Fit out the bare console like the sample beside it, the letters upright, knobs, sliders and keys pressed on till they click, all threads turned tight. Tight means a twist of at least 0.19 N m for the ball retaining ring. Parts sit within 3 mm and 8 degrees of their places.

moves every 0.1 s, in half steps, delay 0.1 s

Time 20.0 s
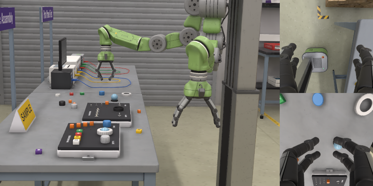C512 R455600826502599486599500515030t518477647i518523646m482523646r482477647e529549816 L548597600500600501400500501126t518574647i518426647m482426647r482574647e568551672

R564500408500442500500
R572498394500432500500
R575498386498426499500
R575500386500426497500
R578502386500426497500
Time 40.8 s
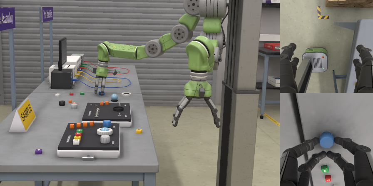C512 R442624853486599499509500400030t518478646i518524646m482507647r482493647e522556825 L548597600500600501400500501126t518574647i518426647m482426647r482574647e568550673

Rt500506498i500491498m500488495r500512495
Rt500523490i500467485m500467478r500533478
Rt500537477i500450465m500452455r500548455
Rt500542471i500445455m500448444r500551444
R502496501i500445456r500551445
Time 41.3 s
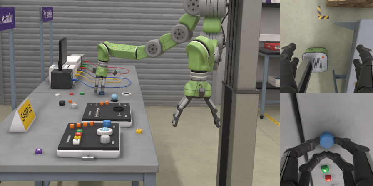C512 R442624853486599499509500400024t518482645i518521645m482504646r482496646e522556825 L548597600500600501400500501126t518574647i518426647m482426647r482574647e568550673

R503492500
R504480498t500540473
R506466492i500444455
R509448474500498500500
R516440447
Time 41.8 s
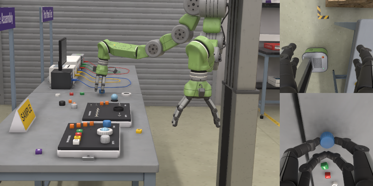C512 R443619852486599499509500400023t518482645i518522645m482504646r482496645e524556823 L548597600500600501400500501126t518574647i518426647m482426647r482574647e568550673

R525442414500498500500
R534456389498498499500
R538470372498496499500
R539482368
R538492369498496499500
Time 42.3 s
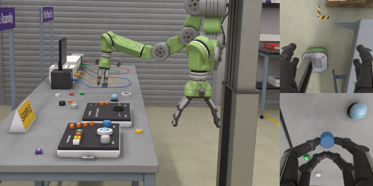C512 R450607826485599499512501401023t518482645i518522645m482504646r482496645e534561811 L548597600500600501400500501126t518574647i518426647m482426647r482574647e568550673

R538498369
R538500369498496499500
R541500369
R539498371498498499500
R538500369498498499500
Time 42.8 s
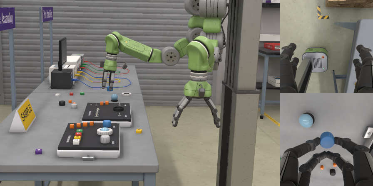C512 R459606792486599499514501401023t518482645i518522645m482504646r482496645e543564800 L548597600500600501400500501126t518574647i518426647m482426647r482574647e568550673

R537500371498496499500
R537500374
R535500387497496500500
R531502399
R526502420
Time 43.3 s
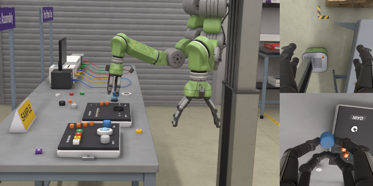C512 R468607760486599498517501401023t518482645i518522645m482504646r482496645e545565791 L548598600500600501400500501126t518574647i518426647m482426647r482574647e568550673

R520502438
R513504458498498499500
R509506474
R505502489
hold
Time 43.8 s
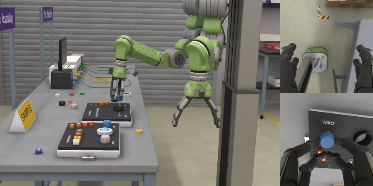C512 R472608747487599498518500402023t518482645i518522645m482504646r482496645e544565787 L548597600500600501400500501126t518574647i518426647m482426647r482574647e568550673

hold
hold
R501508506
R500516507
R500520507
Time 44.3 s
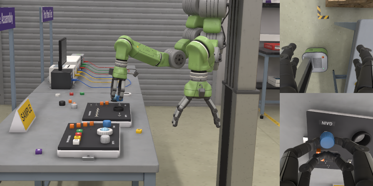C512 R472609747487599497518500402023t518482645i518522645m482504646r482496645e545566788 L548597600500600501400500501126t518574647i518426647m482426647r482574647e568550673

R502516504
R503516502
R502514501
R502510501
R503508502
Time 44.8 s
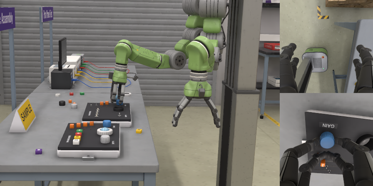C512 R472613747487599497518500402023t519482645i518522645m482504646r482496645e545567788 L548597600500600501400500501126t518574647i518426647m482426647r482574647e568550673

hold
hold
R500520503
R500532503
R503538502t500540473i500445457
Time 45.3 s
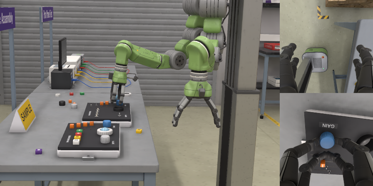C512 R472614747487599497518499402023t519482644i518521644m482504646r482496645e545567788 L548597600500600501400500501126t518574647i518426647m482426647r482574647e568550673

R502540504
R502528504
R501514506i500447461
R501500506
R501490506
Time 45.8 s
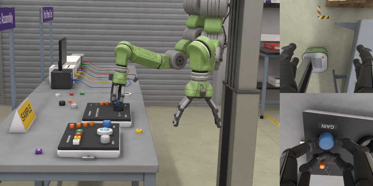C512 R472614747487599497518500402023t519481644i518520643m482504646r482496645e545567788 L549598600500600501400500501126t518574647i518426647m482426647r482574647e568550673

R501488506i500447459
hold
hold
R502492504t500533482i500455472m500456462r500544463
R502494504t500512496i500482494m500482491r500518491
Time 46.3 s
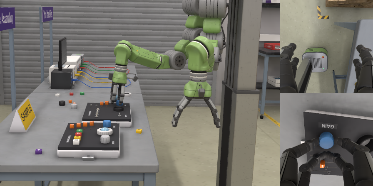C512 R472614747487599497518500402023t519481644i518520644m482504646r482496645e546567788 L548598600500600501400500501126t518574647i518426647m482426647r482574647e568550673

Rt500499500i500499500m500500501r500500501
Rt500499500i500501500m500501500r500499500
R500494503t500498499m500501499r500499499
R500492503i500500499m500501499r500499499
R500482503t500494500i500504499m500506499r500494499
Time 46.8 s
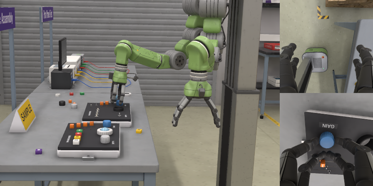C512 R472613747487599497518500402030t519478644i518524645m482507646r482493646e545567788 L548597600500600501400500501126t518574647i518426647m482426647r482574647e568550673

R503474507t500487502i500512501m500517500r500482500
R500468524t500486502i500516501m500524500r500476500
R496470549t500492502i500510502r500481501
R490476582t500498500i500502500
R487486604t500502500i500497500m500505500
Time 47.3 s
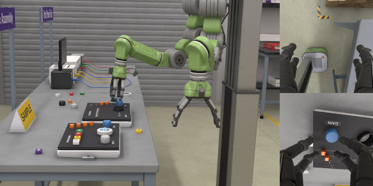C512 R471606754486599497518500402058t519464647i518538647m482530646r482470646e546565791 L548597600500600501400500501126t518574647i518426647m482426647r482574647e568550673

R486492615t500503500i500495500r500498500
R484496617
R486498615502498501500
R486500618
R487502617
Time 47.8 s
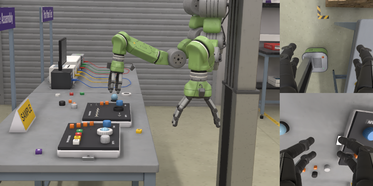C512 R467605783486599497519499402050t519467646i518533646m482533646r482467647e548566800 L548597600500600501400500501126t518574647i518426647m482426647r482574647e568550673

R487508614
R487514604
R489520591
R494526567
R496530546
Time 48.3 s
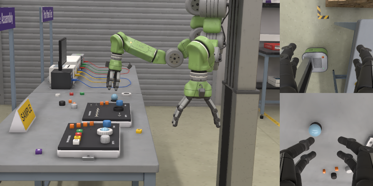C512 R463609809486599497519499402050t519467646i518533646m482533646r482467647e546566807 L548597600500600501400500501126t518574647i518426647m482426647r482574647e568550672

R498528526
R499520512
R500510503
hold
hold
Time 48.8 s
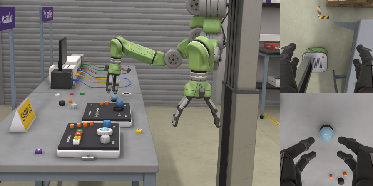C512 R462614814486599497519500402050t519467646i518533646m482533646r482467647e546567807 L548597600500600501400500501126t518574647i518426647m482426647r482574647e568550672

hold
R503512502t500503500i500497500m500498500r500503500
R502526501t500505500i500495500m500496500r500505500
R502530501i500495500m500496500r500505500
R502522501t500505500i500495500m500496500r500505500
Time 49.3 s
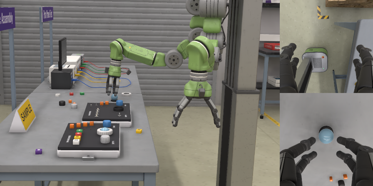C512 R462618814486599497519500402042t519471646i518529647m482530646r482471647e547568807 L548597600500600501400500501126t518574647i518426647m482426647r482574647e568550672

R504514501t500505500i500495500m500496500r500505500
R503506502t500505500i500495500m500496500r500505500
Rt500505500i500495500m500496500r500505500
R502500501t500499500i500500501m500496500r500505500
Ri500500499m500496501r500505500
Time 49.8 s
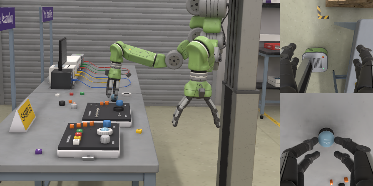C512 R463620814486599497519500402033t519476647i518525647m482524646r482478647e547569807 L548597600500600501400500501126t518574647i518426647m482426647r482574647e568550672

Rm500496501r500505500
Rm500495500r500505500
Rm500494500r500505500
Ri500501501m500494500r500505500
Rm500494500r500505500
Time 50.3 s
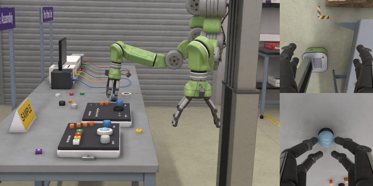C512 R463620814486599497519500402035t519474647i518526646m482517647r482485647e547569807 L548597600500600501400500501126t518574647i518426647m482426647r482574647e568550672

Rm500494500r500505500e497488500
Rm500494500r500505500
Rm500494500r500506500
Rm500494500r500506500
Ri500498500r500502500
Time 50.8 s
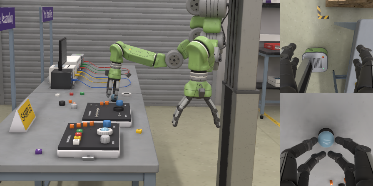C512 R463620814486599497519500402036t519474647i518526647m482508647r482493647e547568807 L548597600500600501400500501126t518574647i518426647m482426647r482574647e568550672

Rt500508498i500488497m500490495r500509495
Rt500515496i500479493m500482490r500518490
Rt500519494i500474490m500476486r500524486
Rr500523487
Ri500475490r500523487
hold
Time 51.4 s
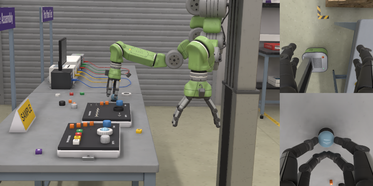C512 R463620814486599497519500402030t519477646i518523646m482506646r482495646e547568807 L548597600500600501400500501126t518574647i518426647m482426647r482574647e568550672

R502498501
R502492501
R503480500
R504464495
R505448476
R506438450500498500500
R510442418
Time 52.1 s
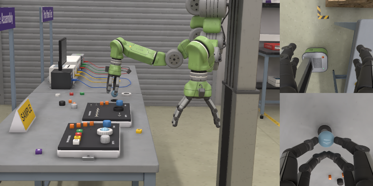C512 R463612810486599497519500402030t519477646i518523646m482506646r482495646e547566806 L548597600500600501400500501126t518574647i518426647m482426647r482574647e568550672

R513452391
R514470375
R515480370
R514488372
R514494372498498499500e488488462 Le500502500
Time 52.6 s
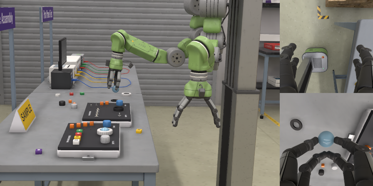C512 R466603780486599498519501402030t519477646i518523646m482506646r482495646e546564797 L548597600500600501400500501126t518574647i518426647m482426647r482574647e568550673

R514498372
R517500371
R515500370
R514500372
R513502383
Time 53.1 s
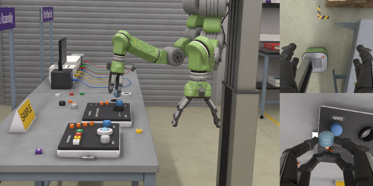C512 R470602746486599498520501402030t519477646i518523646m482506646r482495646e541561784 L548597600500600501400500501126t518574647i518426647m482426647r482574647e568550673

R513504401497498500500
R510506421
R507510439
R505512462
R504510478
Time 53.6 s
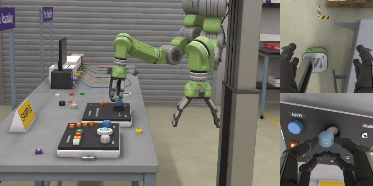C512 R472605724487599498521501402030t519477646i518523646m482506646r482495646e538559774 L548598600500600501400500501126t518574647i518426647m482426647r482574647e568550673

R503506492
hold
hold
hold
R500508503
R500516503
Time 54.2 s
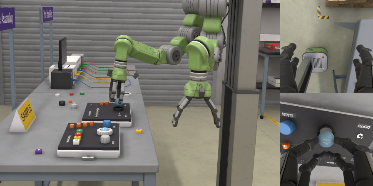C512 R472606722486599497521500402030t519477646i518523646m482506646r482495646e538559774 L548597600500600501400500501126t518574647i518426647m482426647r482574647e568550673

R502522504
R500520503
R503518502
R503512502
hold
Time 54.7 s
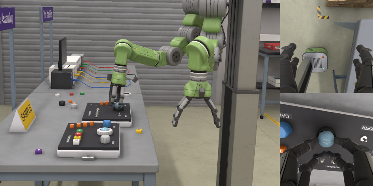C512 R472611722487599497521500402030t519477646i518523646m482506646r482495646e538560774 L548597600500600501400500501126t518574647i518426647m482426647r482574647e568550673

hold
R500500503t500514495i500481494m500482491r500518491
Rt500505498i500493498m500494497r500506497
R500498503t500499500i500501500m500501500r500499500
Rt500499500i500501500m500501500r500499500
Rt500499500i500502500m500501500r500499500
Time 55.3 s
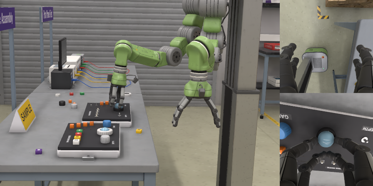C512 R472611722487599497521500402034t519475647i518525646m482508646r482493646e538560774 L548597600500600501400500501126t518574647i518426647m482426647r482574647e568550673

R502496501t500498500i500502500m500502500r500498500
R503484502t500495500i500505500m500507500r500493500
R504472508500496500500t500490500i500511500m500518500r500482500
R505466534500486500500t500486500i500515500m500526500r500473500
R506466566501474498500t500484500i500516500m500526500r500473500
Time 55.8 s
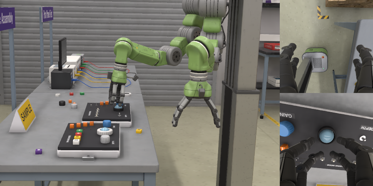C512 R472607724487599497525500403054t519465647i518535647m482524647r482477647e539560776 L548598600500600501400500501126t518574647i518426647m482426647r482574647e568550673

R509474600501462496500t499491500i500510500
R511482624501454496500t499497500i500504500r500491500
R512490637502452497500t500502500i500499500
R514494638505450496500t500503500i500497500
R512498637505450496500t500503500
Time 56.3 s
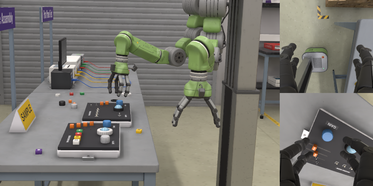C512 R475603754491599493560500420069t518457647i518543647m482541647r482459647e547563791 L548597600500600501400500501126t518574647i518426647m482426647r482574647e568550673

R512498637505450496500
R512500637505452496500
R512500637505452496500
R512502637504450498500
R512500637506450499500
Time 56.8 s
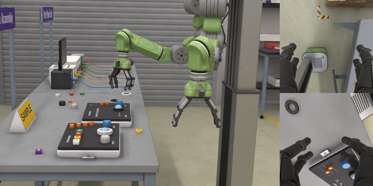C512 R477602789496600493588500453066t518459647i518541647m482541647r482459647e553560802 L548597600500600501400500501126t518574647i518426647m482426647r482574647e568550672

R514502638506450499500
R513500635507450497500
R513502635507450497500
R512502637506450499500
R512510637506450502500
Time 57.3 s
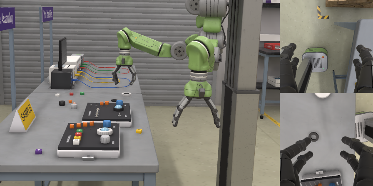C512 R480603823500600495600500495066t518459647i518541647m482541647r482459647e554556809 L548597600500600501400500501126t518574647i518426647m482426647r482574647e568550672

R511520634506452502500
R513538615506456499500
R511548594506462499500
R507556562504468501500
R503554537503474502500
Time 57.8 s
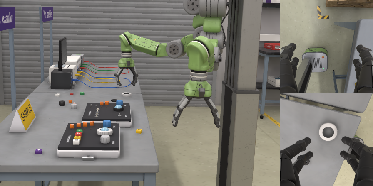C512 R482612850501600498595500531066t518459647i518541647m482541647r482459647e550556816 L548597600500600501400500501126t518574647i518426647m482426647r482574647e568550672

R503544517503482502500
R503528507503490502500
R503514502502494501500
hold
hold
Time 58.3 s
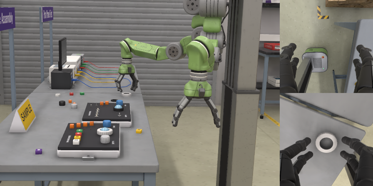C512 R482619852500600500591500541066t518459647i518541647m482541647r482459647e551558816 L548597600500600501400500501126t518574647i518426647m482426647r482574647e568550672

hold
R502514501t500505500i500495500m500495500r500505500
R503526500
R503528500t500505500i500495500m500495500r500505500
R502522501t500505500i500495500m500495500r500505500
R502514501t500505500i500495500m500495500r500505500
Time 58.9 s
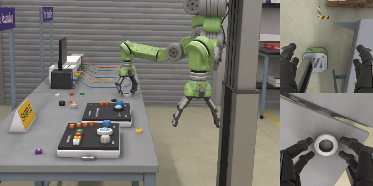C512 R483624852500600500591500541056t518464647i518536647m482536647r482464647e551560816 L548597600500600501400500501126t518574647i518426647m482426647r482574647e568550672

Rt500505500i500495500m500495500r500505500
R502502501t500505500i500495500m500495500r500505500
Rt500505500i500495500m500495500r500505500
Rt500501500i500495500m500500499r500501500
Rt500518494i500475492m500474492r500525492
Rt500535484i500452475m500452475r500548475
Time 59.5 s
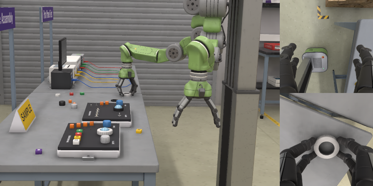C512 R483625852500600500591500541043t518471647i518530647m482531646r482470647e551560816 L548597600500600501400500501126t518574647i518426647m482426647r482574647e568550672

Rt500547472i500441457m500440457r500560456
Rt499545473i500442458m500442458r500559457
Rm500443460r500557459
Rt497543474i500443459
R502496501r500556460
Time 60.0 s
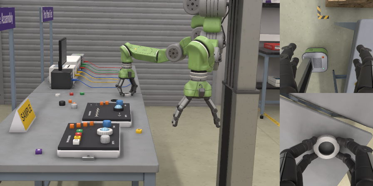C512 R483625852500600500591500541037t521475645i518528645m482527645r482474645e551560816 L548597600500600501400500501126t518574647i518426647m482426647r482574647e568550672

R502492501
R503480500500496500500
R502466494500490500500
R500446480500480500500
R499432460500470500500
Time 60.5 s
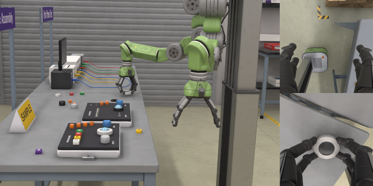C512 R483620851500600500589500545037t520475645i518528645m482527645r482474645e551558815 L548597600500600501400500501126t518574647i518426647m482426647r482574647e568550672

R498432427500462500500
R497442399500456500500
R495458380500452500500
R494474372498452499500
R494486372498452499500
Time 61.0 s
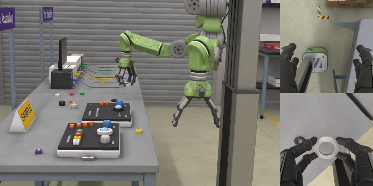C512 R481606828499600501567500574037t520475645i518528645m482527645r482474645e556554808 L548597600500600501400500501126t518574647i518426647m482426647r482574647e568550672

R494494372498452499500
R495498370498452499500
R493498369497452500500
R493500369497452500500
R495500370497452500500
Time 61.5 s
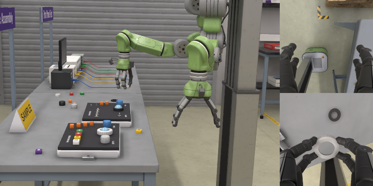C512 R479605794500600501530499595037t520475645i518528645m482527645r482474645e555553802 L548597600500600501400500501126t518574647i518426647m482426647r482574647e568550672

R495500370498452499500
R495500370498452499500i501442459m501443460r501556460
R494500372497452500500t497543475i501442459m501443460r501556460
R495500370497452500500i501442459m501443460r501556460
R495500370497452500500i501442459m501443460r501556460
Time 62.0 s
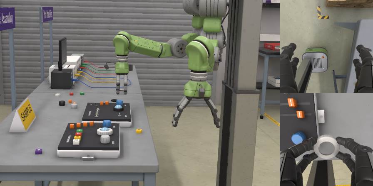C512 R478605761500600501488499599037t520474645i518528645m482527645r482474645e546551791 L548597600500600501400500501126t518574647i518426647m482426647r482574647e568550673

R494500372497452500500i501442459m501443460r501556460
R494502385497458500500t498543475i502442459m502443460r502556460
R495504398497462500500i502442459m502443460r502556460
R497506419497470500500i502442459m502443460r502556460
R499508437497476500500i502442459m502443460r502556460
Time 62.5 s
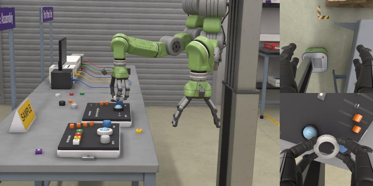C512 R476606731501600501452499588037t520474645i518528645m482527645r482474645e537547776 L548598600500600501400500501126t518574647i518426647m482426647r482574647e568550673

R498512462497484500500i502442459m502443460r502556460
R499512477499488502500i502442459m502443460r502556460
Ri502442459m502443460r502556460
Ri502442459m502443460r502556460
R503498502497500500500i502442459m502443460r502556460
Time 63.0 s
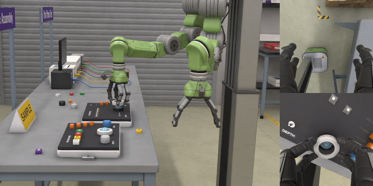C512 R476608723500600501442499582037t520474645i518528645m482527645r482474645e535546772 L548597600500600501400500501126t518574647i518426647m482426647r482574647e568550673

Ri502442459m502443460r502556460
Ri502442459m502443460r502556460
R502500501i502442459m502443460r502556460
R502510501i502442459m502443460r502556460
R502520501i502442459m502443460r502556460
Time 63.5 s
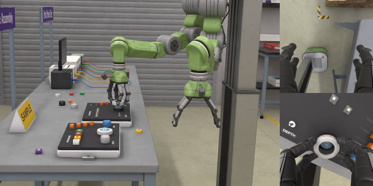C512 R476609723500600500442500582037t520474645i518528645m482527645r482474645e535547773 L548597600500600501400500501126t518574647i518426647m482426647r482574647e568550673

R503520502i502442459m502443460r502556460
R503514502i502442459m502443460r502556460
R503510502i502442459m502443460r502556460
R500510503i502442459m503443460r503556460
R500510503t497542475i503442458m503443460r503556460
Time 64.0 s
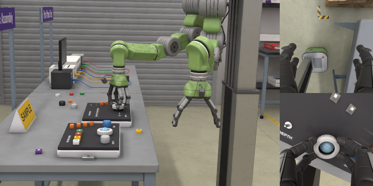C512 R476613723500600500442500582037t520475645i518527645m482527645r482474645e535548773 L548597600500600501400500501126t518574647i518426647m482426647r482574647e568550673

R502508501i503442458m503443460r503556460
R502506501i503443459m503443460r503556460
Ri503443459m503443460r503556460
Ri503443459m503443460r503556460
Ri503443459m503443460r503556460
R502506501500502500500i503443459m503443460r503556460
